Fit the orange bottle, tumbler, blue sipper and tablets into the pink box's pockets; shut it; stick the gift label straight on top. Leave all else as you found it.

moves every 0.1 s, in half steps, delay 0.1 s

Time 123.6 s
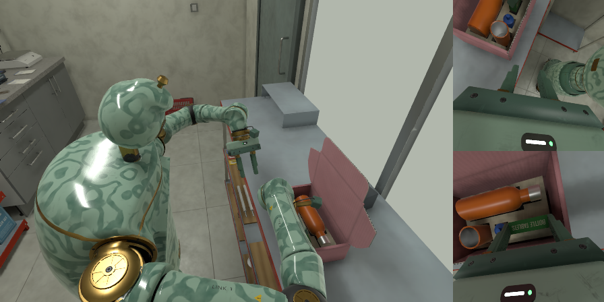C536 R551664370548588508517500402074e524607293 L513645418520581445406500466040e454624497

R498516499e499500502
R500520500e500496504
R500518500e501498503
R498512499e501500503
hold
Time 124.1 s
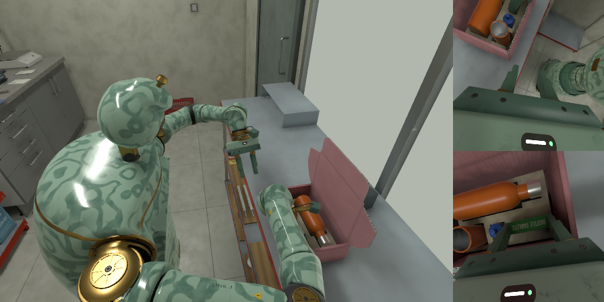C536 R551669370548588508518500402074e524608293 L513645418520581445406500466040e454623497

hold
hold
R500498500500500500510
R500498500500500500508
hold
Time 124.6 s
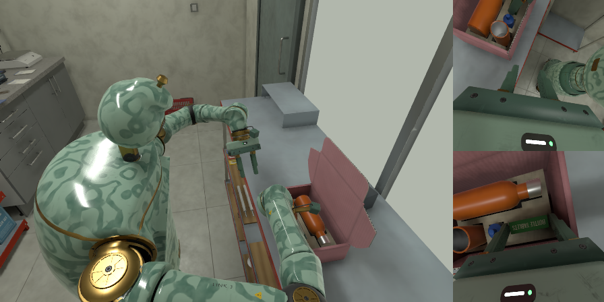C536 R551669370548588508518500402084e524608293 L513645418520581445406500466040e454623497

hold
R499496502 L502498501
R499478502 L516486509498500499500
R498456499 L533470519497502501500
R502432497500498500500 L551456527496502500500
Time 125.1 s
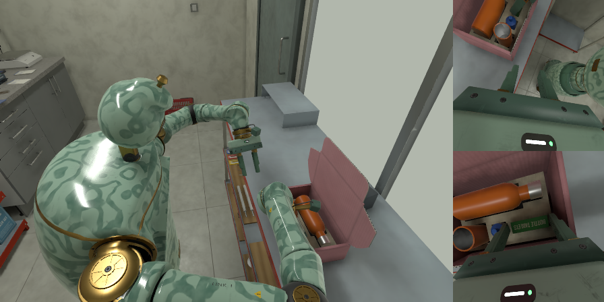C536 R551666370548587508517500402082e524607294 L516643419520581444406500466040e454623497

R508420491501492498460 L562448532496502500500
R520434477500480496460 L568444538496502500500
R533454464501470494476 L569446536496502500500
R540464459502466492500 L574452532496502500500
R540466459502466489500 L581458531495502497500
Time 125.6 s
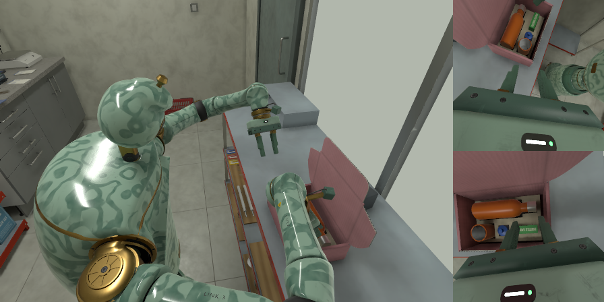C536 R556649364549586517534499406040e522598284 L534629429518578440405498469040e464618493

R539468458502466489500 L585470529495502497500
R539468458503464490500 L590482525495502497500
R539468458503464490500 L593492519498502496500
R539468458503466490500 L588496516499500495500
R538468459503466490500 L569498512499500495500
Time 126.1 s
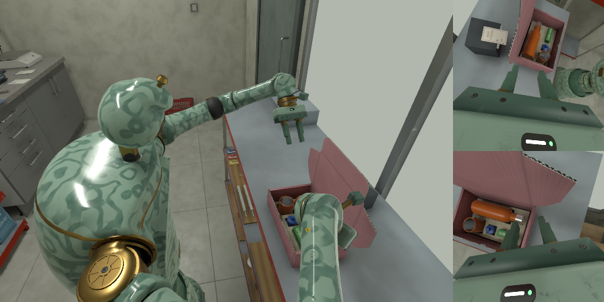C536 R568641353547581535563496423040e515599267 L558622436518575436404498472040e480610482

R535468460501466491500 L548500509
R533470464501464494500 L525500505
R529470470503464495500
R523472481505464496500
R516474488504464498500
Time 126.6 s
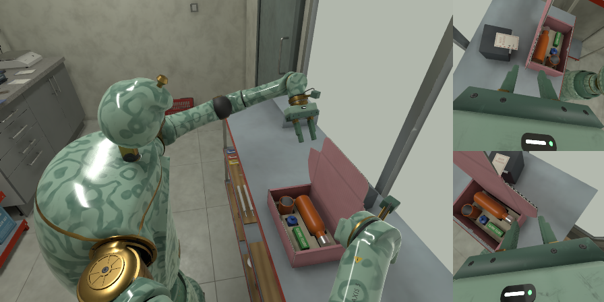C536 R577633343537577551585494447040e510600260 L567622438519574436404500472040e488605474

R514476492504464500500 L500500500
R512476495503464502500
R511476497503464502500
R509476496505464503500 L498498499498500499500
R509478496505464503500
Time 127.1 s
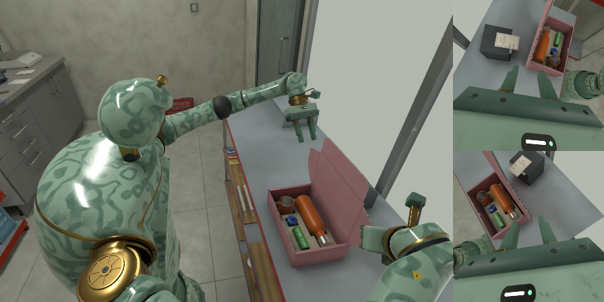C536 R581627342516576563598497479040e513600265 L567622438519574436404500471040e488606474

R509478496503466502500
R506482497502474501500
R504488498502482501500
R501492498502490501500
hold
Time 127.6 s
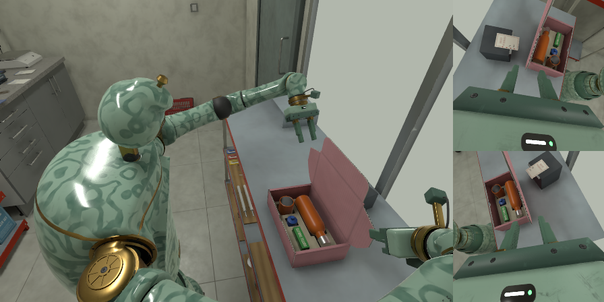C536 R583622341497574568600500504040e518597276 L567622438520574435404500471040e488606475

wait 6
L498498499
hold
hold
R497518512498492499497 L503510483502508501497
R498536524498484499500 L507524467502516501500
R500544528498484499497 L513530461500516500497
